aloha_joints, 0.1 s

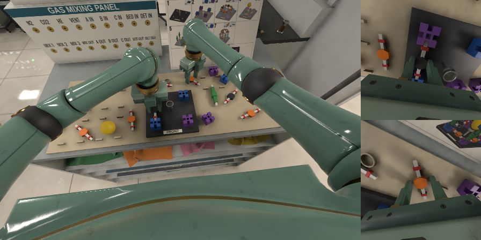R joints 67 3 -49 45 80 -114 30, 598 -113 902, 0 -1 -100, 61 -79 1, 43. L joints 60 18 -67 100 106 -132 120, 426 58 932, 0 1 -100, 1 -100 -1, 28. Torso joints 370. Base. Camera 120 -7 1388, 47 -5 -88, -11 -99 0
[1.049, 0.322, -1.165, 1.752, 1.857, -2.311, 2.095, 0.26, 1.162, 0.058, -0.854, 0.792, 1.400, -1.994, 0.523, 0.39, 0.370, 0.000, 0.000, 0.000]

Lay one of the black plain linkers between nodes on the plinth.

[1.049, 0.322, -1.166, 1.752, 1.857, -2.311, 2.094, 0.36, 1.164, 0.056, -0.854, 0.786, 1.400, -1.993, 0.520, 0.09, 0.370, 0.000, 0.000, 0.000]
